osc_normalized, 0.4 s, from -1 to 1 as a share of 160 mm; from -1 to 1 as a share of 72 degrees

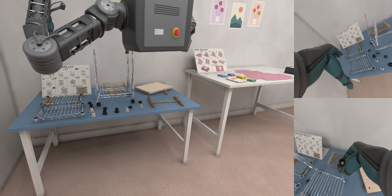R 600 -137 414, 0 55 -84, 95 -25 -16, 12, tips 15 29 124, 15 67 125, 6 45 63, -10 43 56. L 295 458 500, 0 0 -100, -100 0 0, 96, tips 15 12 123, 21 -106 124, 4 -106 125, -13 -107 122. Base. Camera -744 535 529, 78 -52 -34, -55 -84 2

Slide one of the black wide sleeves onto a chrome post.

[0.000, -0.002, -0.067, -0.008, -0.028, 0.001, 1.00, 0.000, 0.000, 0.000, 0.000, 0.000, 0.000, 0.000, 0.000, 0.000, 0.000, 0.000, 0.000, 0.000, 0.000, 0.000, 0.000, 0.000, 0.000, -1.00, 0.000, 0.000, 0.000, 0.000, 0.000, 0.000, 0.000, 0.000, 0.000, 0.000, 0.000, 0.000, 0.000, 0.000, 0.000]
